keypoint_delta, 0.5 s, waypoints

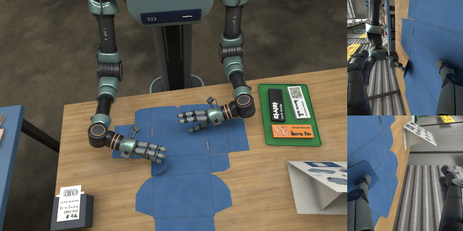R -93 806 230, 93 21 -29, 20 -98 -6, 126, tips 0 -75 146, 12 74 147, -12 74 147. L 10 842 371, -94 30 -18, 30 95 5, 126, tips 0 69 147, 12 -74 147, -12 -74 147. Base. Camera 922, -5 90 44, 100 5 0

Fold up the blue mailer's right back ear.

R517536500500496499498505499t500500500i500500500m500500500 L501514500503505503498497499t500537477 B500500500
